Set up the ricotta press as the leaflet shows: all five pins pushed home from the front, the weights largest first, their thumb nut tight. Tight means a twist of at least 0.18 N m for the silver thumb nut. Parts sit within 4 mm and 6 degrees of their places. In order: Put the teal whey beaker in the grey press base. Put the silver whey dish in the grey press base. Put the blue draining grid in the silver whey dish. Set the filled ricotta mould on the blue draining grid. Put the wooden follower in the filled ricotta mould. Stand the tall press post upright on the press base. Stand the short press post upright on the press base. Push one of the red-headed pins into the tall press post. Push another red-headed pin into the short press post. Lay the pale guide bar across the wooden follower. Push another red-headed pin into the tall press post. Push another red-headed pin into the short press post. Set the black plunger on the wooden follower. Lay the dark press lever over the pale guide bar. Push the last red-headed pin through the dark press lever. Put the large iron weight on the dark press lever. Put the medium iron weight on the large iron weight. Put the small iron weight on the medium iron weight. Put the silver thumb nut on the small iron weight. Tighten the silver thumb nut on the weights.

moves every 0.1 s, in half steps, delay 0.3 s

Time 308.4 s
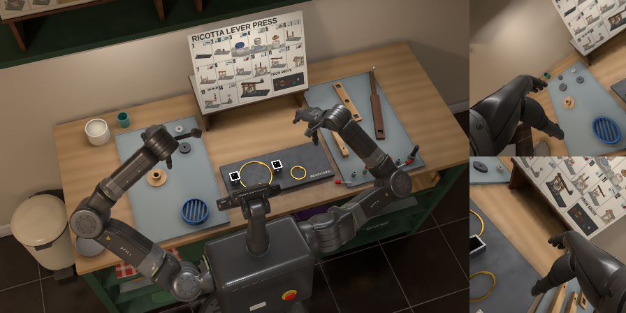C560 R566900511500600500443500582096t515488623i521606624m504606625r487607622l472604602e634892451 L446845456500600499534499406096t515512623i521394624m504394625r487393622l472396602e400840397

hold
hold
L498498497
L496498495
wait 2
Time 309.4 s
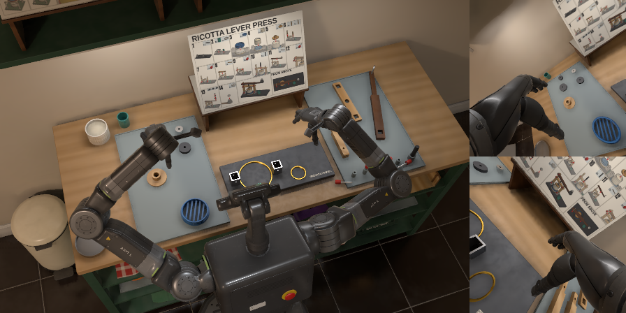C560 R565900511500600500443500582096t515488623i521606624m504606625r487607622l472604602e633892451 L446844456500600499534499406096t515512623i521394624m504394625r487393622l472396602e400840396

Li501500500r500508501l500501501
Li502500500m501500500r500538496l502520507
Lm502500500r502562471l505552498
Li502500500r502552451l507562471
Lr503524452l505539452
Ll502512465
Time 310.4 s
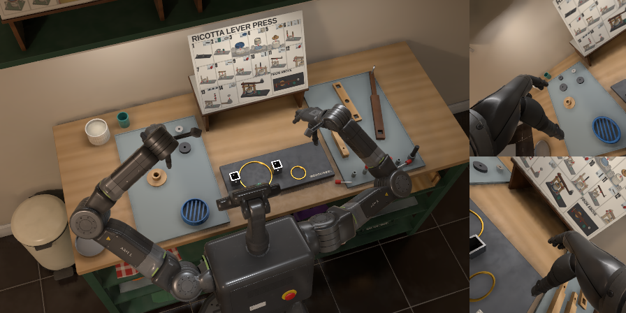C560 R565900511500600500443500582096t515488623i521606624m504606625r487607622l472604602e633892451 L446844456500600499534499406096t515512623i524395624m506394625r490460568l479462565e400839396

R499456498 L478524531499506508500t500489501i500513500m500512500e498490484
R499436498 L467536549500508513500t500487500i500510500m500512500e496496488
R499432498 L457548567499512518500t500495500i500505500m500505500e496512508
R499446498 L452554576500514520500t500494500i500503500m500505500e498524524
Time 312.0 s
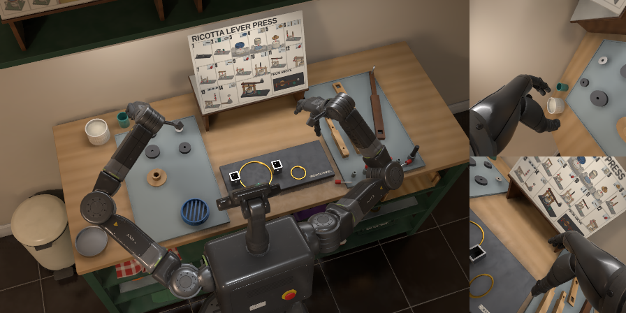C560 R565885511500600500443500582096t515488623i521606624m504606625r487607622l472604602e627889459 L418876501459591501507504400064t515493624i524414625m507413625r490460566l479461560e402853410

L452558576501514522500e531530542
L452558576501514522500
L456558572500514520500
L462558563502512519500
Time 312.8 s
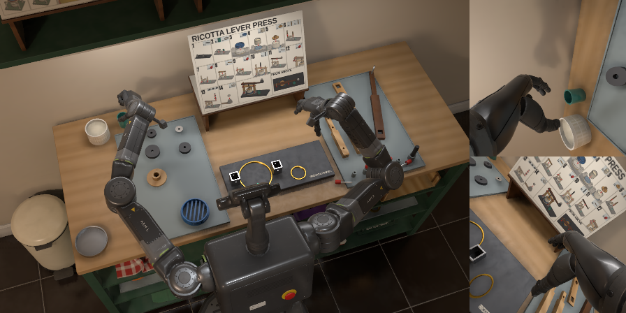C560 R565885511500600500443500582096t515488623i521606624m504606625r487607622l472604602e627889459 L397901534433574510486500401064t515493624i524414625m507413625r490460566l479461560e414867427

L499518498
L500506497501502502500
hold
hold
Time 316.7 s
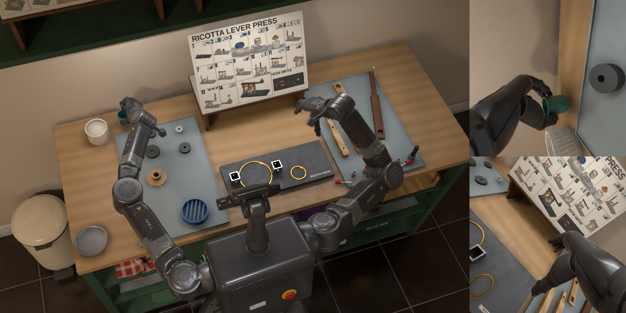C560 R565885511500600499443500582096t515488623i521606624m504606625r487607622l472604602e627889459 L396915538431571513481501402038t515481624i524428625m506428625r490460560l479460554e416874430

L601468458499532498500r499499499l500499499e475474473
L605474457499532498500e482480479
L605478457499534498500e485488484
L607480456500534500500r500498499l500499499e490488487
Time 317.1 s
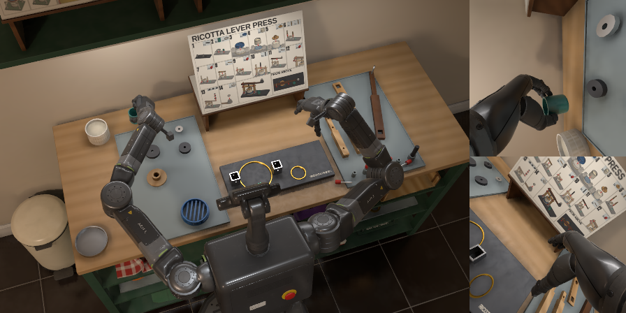C560 R565885511500600499443500582096t515488623i521606624m504606625r487607622l472604602e627889459 L410904532433570525466501406038t515481624i524428625m507428625r490459557l479460552e409868424

L604484455499534498500e494492492
L607486456499534498500e500490497
L605490457499534498500e503492500
L607490456500534500500
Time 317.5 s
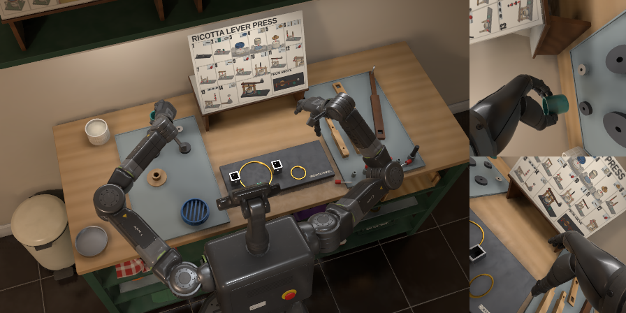C560 R565885511500600499443500582096t515488623i521606624m504606625r487607622l472604602e627889459 L432900525441571539445500416038t515481624i524428625m507428625r490458556l478459552e406864419

L604494455500534500500
L607494456500534500500
L605496457499534498500
L607498456499534498500e523494521
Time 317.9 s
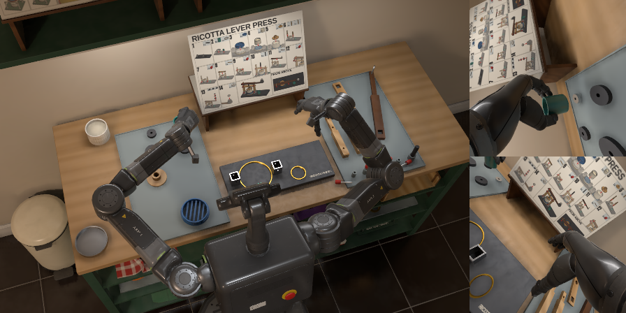C560 R565885511500600499443500582096t515488623i521606624m504606625r487607622l472604602e627889459 L454898517452571552427500432038t515481624i524428625m507428625r490457556l478458551e406863419

L605498457499534498500e522492519
L605498457500536500500e528496524
L603498458500536500500e532498526
L605500457500534500500e536498528
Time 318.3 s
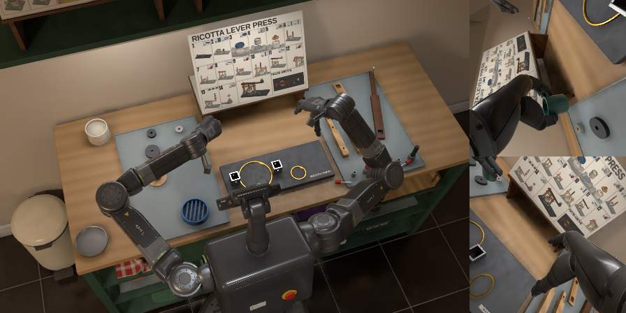C560 R565885511500600499443500582096t515488623i521606624m504606625r487607622l472604602e627889459 L473898510464571560414500448038t515481624i524428625m507428625r490457556l478458551e409862422

L603500458500534497500e539496529
L603500458500534497500
L603500458500534500500
L603500458500534500500
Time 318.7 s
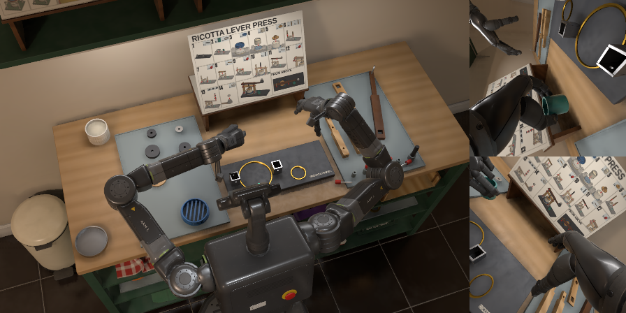C560 R565885511500600499443500582096t515488623i521606624m504606625r487607622l472604602e627889459 L498898502481571568404500473038t515481624i524428625m507428625r490457556l478458551e415861427

L603502458500534500500
L603504458499534498500
L605504460499534498500
L605506460502534499500e569508529
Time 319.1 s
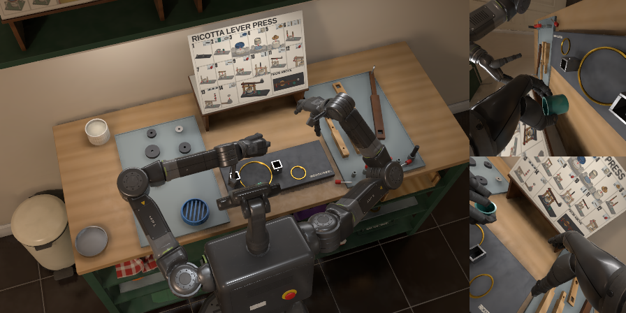C560 R565885511500600500443500582096t515488623i521606624m504606625r487607622l472604602e627889459 L520899494498571570400500497038t515481624i524428625m507428625r490457556l478458551e424860433

L597510463502532499500e568508524
L588516464502530499500e567516523
L572528469500524500500e556522518
L549538479500516500500
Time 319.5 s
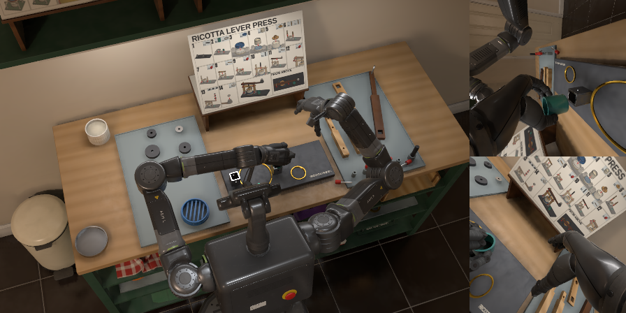C560 R565885511500600499443500582096t515488623i521606624m504606625r487607622l472604602e627889459 L543900486514571569402500520038t515481624i524428625m507428625r490457556l478458551e437862440

R499496498 L524536489500508500500
L508530494500504497500
L502518496
hold
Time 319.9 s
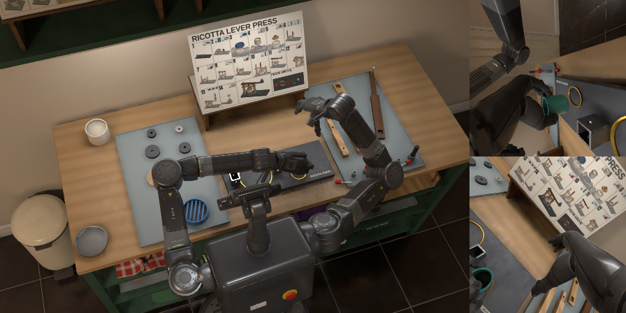C560 R565885511500600500443500582096t515488623i521606624m504606625r487607622l472604602e627889459 L558906481525571565407500536038t515481624i524428625m507428625r490457556l478458551e448865443

hold
L498496497
Lt502483497i499510498
hold
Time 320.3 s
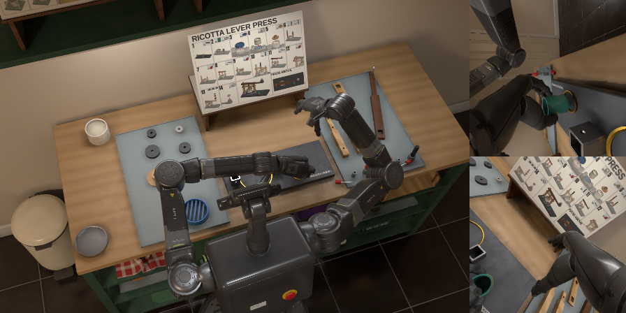C560 R565885511500600499443500582096t515488623i521606624m504606625r487607622l472604602e627889459 L560911480527571565408501538038t515481624i524428625m507428625r490457556l478458551e449869444

L499500498498500501500
L500504497497500502500
L499508496495500504500
L499510496494500502500
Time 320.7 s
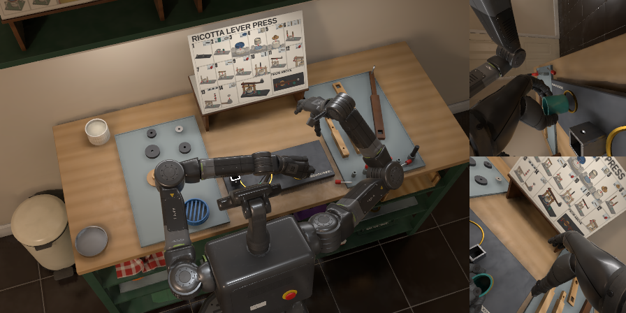C560 R565885511500600500443500582096t515488623i521606624m504606625r487607622l472604602e627889459 L559910480527571565408501538038t516481624i524428625m507428625r490457556l478458551e449869444

L498512497
L499512498e502524503
L499510498e502528503
L499506498e501528502
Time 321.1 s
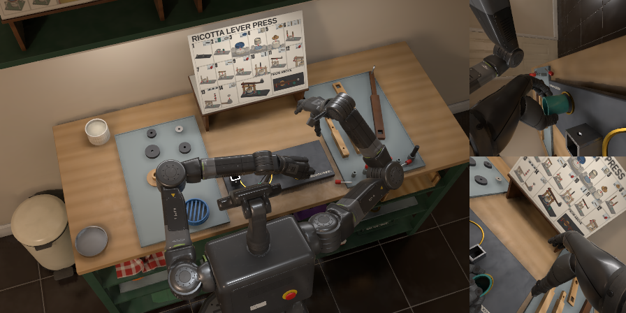C560 R566885511500600499443500582096t515488623i521606624m504606625r487607622l472604602e627889459 L560913480526574562408501538038t516481624i524428625m507428625r490457556l478458551e450869444

Le501516502
L498500497
hold
hold
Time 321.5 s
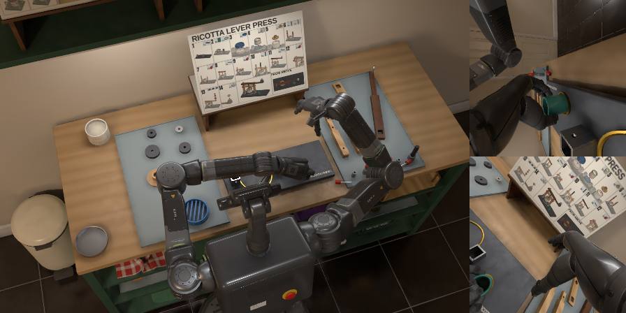C560 R565885511500600499443500582096t515488623i521606624m504606625r487607622l472604602e627889459 L560915480526574562408501538038t516481624i524428625m507428625r490457556l478458551e449874444

hold
L499498498t501491499i499505499m500504499
Lt501500500i500501500m500501500
Lt500501500i500499500m500499500
Lt500501500i500498500m500498500
Lt500501500i500498500m500498500
Lt500502500i500497500m500497500
Lt500507500i500491500m500492500r500502504l501502502
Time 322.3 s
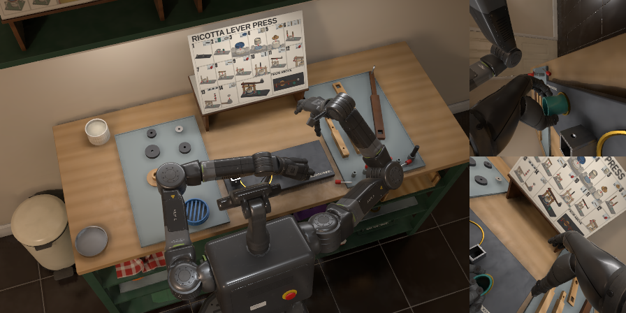C560 R565885511500600500443500582096t515488623i521606624m504606625r487607622l472604602e627889459 L559915480526574562408501538042t515483625i524427625m507426625r490457556l478458551e449875445

Lm500492500r500501503l501502503
Lt500504500r500502507l501502506
hold
Lr500500504
Lr500500502l500500502
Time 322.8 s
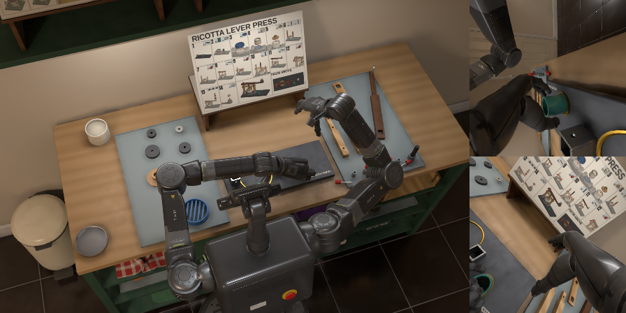C560 R565885511500600499443500582096t515488623i521606624m504606625r487607622l472604602e627889460 L559915480526574562407501538055t515489625i524419626m507419626r490458559l479460553e449875445

Lr500500502l500500502
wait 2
Lr500501501
L498492497
L498482497
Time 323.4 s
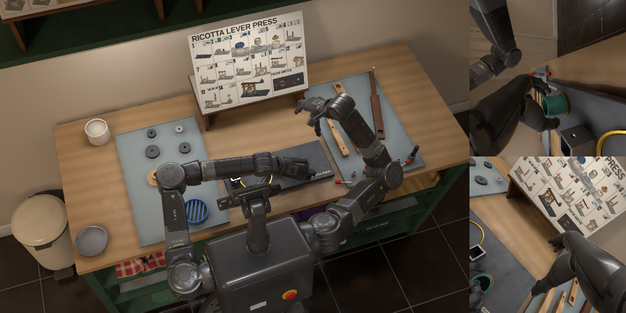C560 R565885511500600500443500582096t515488623i521606624m504606625r487607622l472604602e627889460 L559915480526574562408501538058t515490625i524417625m507417625r490459565l479461559e449875445

L495466496
L491450494500498500500
L474444489497494500500
L450450483493488498500
L425466476490484497500e432476478
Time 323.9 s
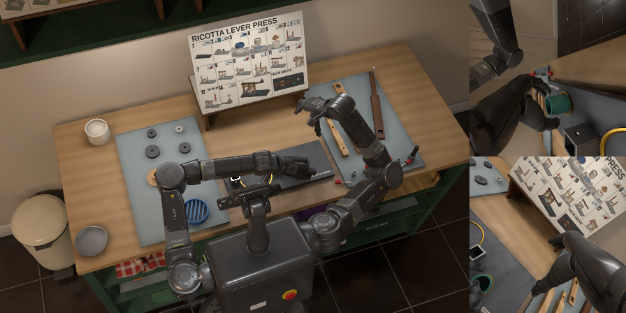C560 R565885511500600499443500582096t515488623i521606624m504606625r487607622l472604602e627889460 L559912480526574562408501538058t515490625i524417625m507417625r490460566l479461559e449873444

L406484470489480496500e416482470
L396494468488478497500
L392500466485476496500
L392500466485476496500
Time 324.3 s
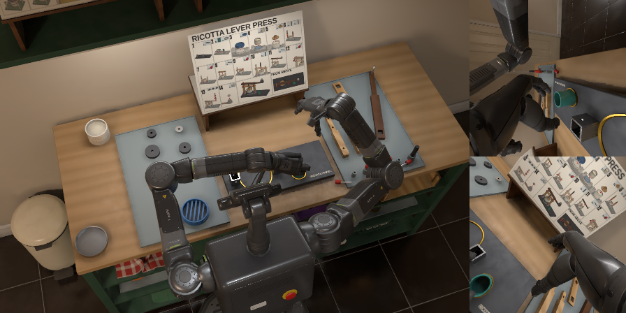C560 R566885511499600499443500582096t515488623i521606624m504606625r487607622l472604602e627889459 L550903477523576561405503531058t515490625i524417625m507417625r490460566l479461559e440868442

L392502466486476495500
L392502466488476497500e412502436
L391502467486474498500
L391500467485474496500
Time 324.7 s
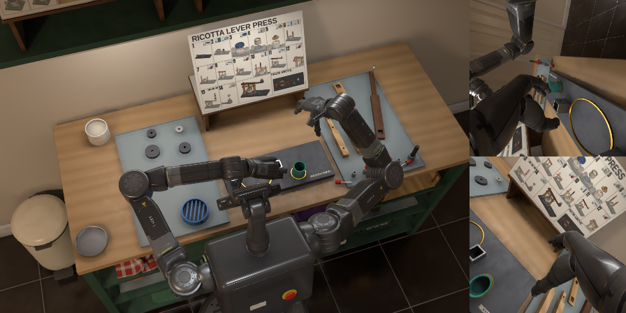C560 R565885511500600499443500582096t515488623i521606624m504606625r487607622l472604602e627889459 L529903470516581557402509515058t515490625i524417625m507417625r490460566l479461559e421867433

L391500467485474496500
L391502467485476496500
L391502467485476496500e432506396
L391502467485474496500e442504391
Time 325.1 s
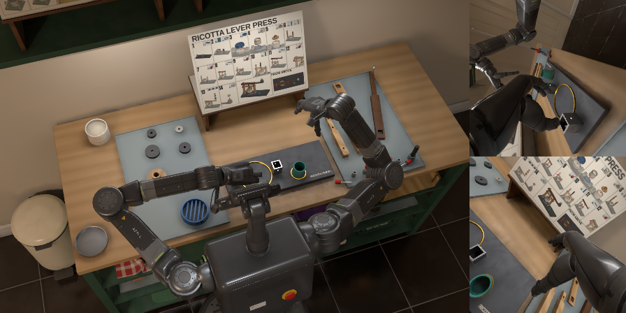C560 R565885511499600500443500582096t515488623i521606624m504606625r487607622l472604602e627889459 L506903464509585552401512497058t515490625i524417625m507417625r490460566l479461559e403869418

L391500467485474496500e452506389
L391502467485474496500e461512387
L389500468485474496500e469512384
L391502467485476496500
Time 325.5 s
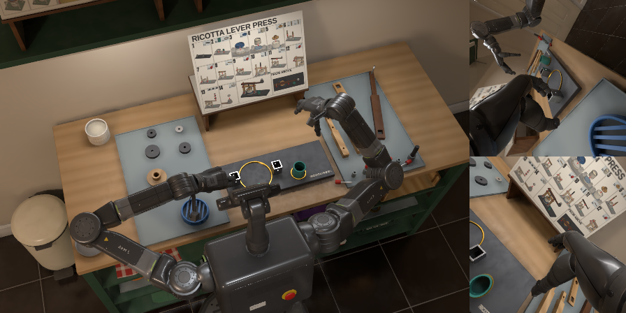C560 R565885511499600500443500582096t515488623i521606624m504606625r487607622l472604602e627889459 L484904457503590544403514478058t515490625i524417625m507417625r490460566l479461559e390870397

L392500468485476496500
L392502468485474496500
L392500468485474496500
L390500470485474496500
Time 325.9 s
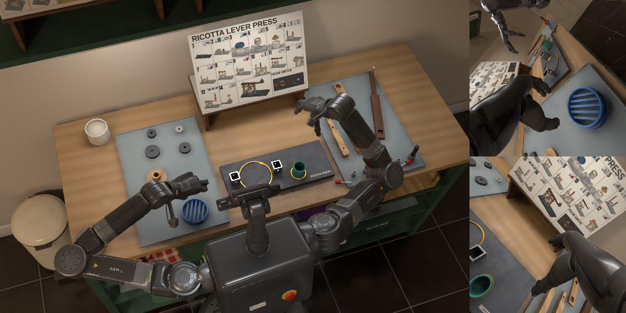C560 R565885511499600500443500582096t515488623i521606624m504606625r487607622l472604602e627889459 L462905450500594535409514460058t515490625i524417625m507417625r490460566l479461559e383873373

L392500468485476496500
L392502468485476496500
L391502467486476498500
L389502468486476498500
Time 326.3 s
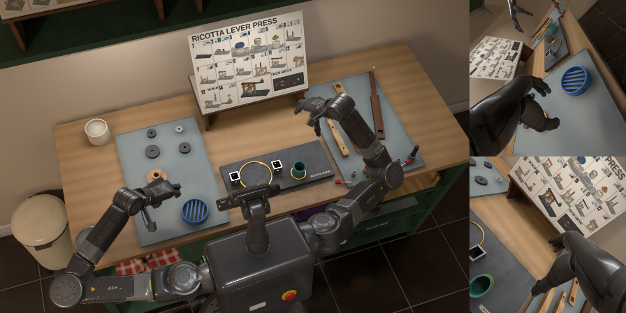C560 R565885511500600500443500582096t515488623i521606624m504606625r487607622l472604602e627889459 L440905443497597525419512443058t515490625i524417625m507417625r490460566l479461559e383876353

L392504468488476497500
L390506470486476495500
L393506467486476498500
L399512471486478498500e504506482
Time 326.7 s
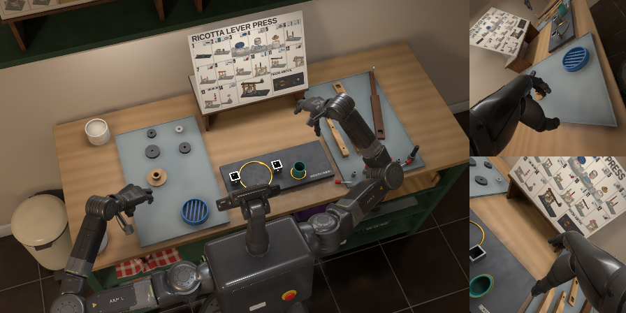C560 R565885511500600500443500582096t515488623i521606624m504606625r487607622l472604602e627889459 L418906436497599515430508430058t515490625i524417625m507417625r490460566l479461559e386877340

L407522472489478498500e503506488
L427534479490484497500e502506489
L451542484494490499500e503502490
L476542491497494500500e502500496
